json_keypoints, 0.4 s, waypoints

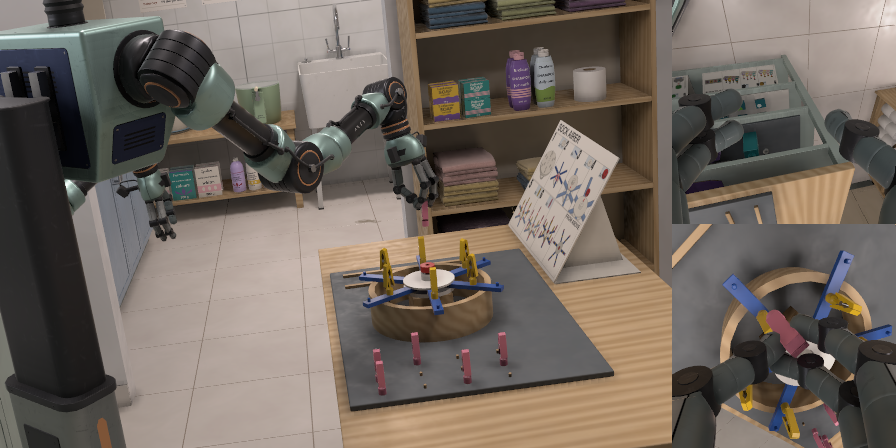R 625 -294 222, 4 -25 -97, 5 -97 26, 0, tips 0 -7 144, 12 12 148, -12 -3 141. L 418 279 174, 25 0 -97, 79 58 20, 54, tips 0 36 145, 12 -35 147, -12 -35 146. Base. Camera -915 -1379 789, 72 62 -30, 62 -78 -12
{"right": {"points": [620.6, -263.6, 338.3, 624.4, -284.4, 219.8, 625.5, -303.7, 224.9], "thumb": [0.0, -7.1, 143.8], "index": [11.5, 12.1, 147.7], "middle": [-11.5, -3.5, 141.2]}, "left": {"points": [388.4, 279.8, 290.4, 447.6, 300.7, 181.6, 388.7, 257.8, 166.7], "thumb": [0.0, 36.2, 145.0], "index": [11.5, -35.2, 146.5], "middle": [-11.5, -35.4, 146.3]}, "base": [0.0, 0.0, 0.000]}

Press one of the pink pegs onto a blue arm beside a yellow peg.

{"right": {"points": [632.5, -234.5, 289.6, 637.9, -255.4, 171.2, 638.8, -274.7, 176.3], "thumb": [0.0, 19.2, 127.4], "index": [11.5, -20.3, 130.1], "middle": [-11.5, -14.6, 134.6]}, "left": {"points": [387.8, 279.4, 290.7, 447.2, 300.5, 182.0, 388.0, 257.4, 166.9], "thumb": [0.0, 36.0, 145.1], "index": [11.5, -35.6, 146.2], "middle": [-11.5, -35.8, 145.9]}, "base": [0.1, -0.1, 0.000]}
